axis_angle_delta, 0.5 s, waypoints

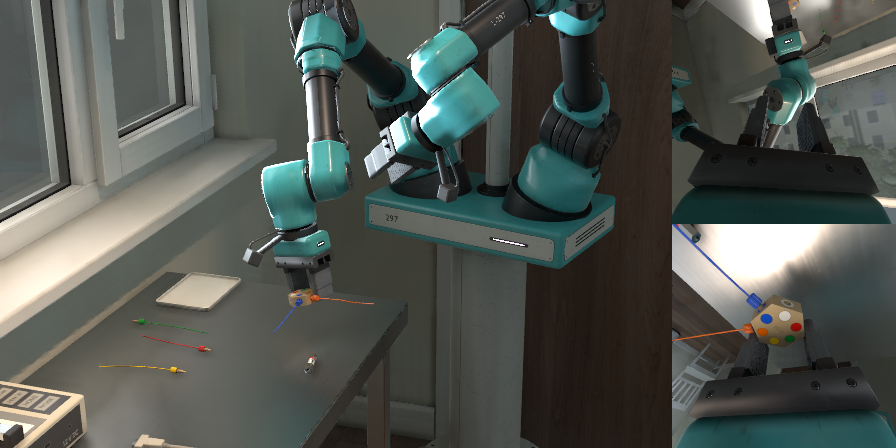R 690 11 845, -1 23 -97, -12 -97 -23, 45. L 673 153 1086, 1 -76 -65, 89 -29 36, 38. Camera 2128 1088 1611, -77 -55 -34, -57 82 -2

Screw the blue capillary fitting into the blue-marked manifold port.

right position: 0.1 0.7 -2.2; rotation: -0.37 0.12 -0.92 29.3; gripper: 3.5
left position: 0.0 0.0 0.0
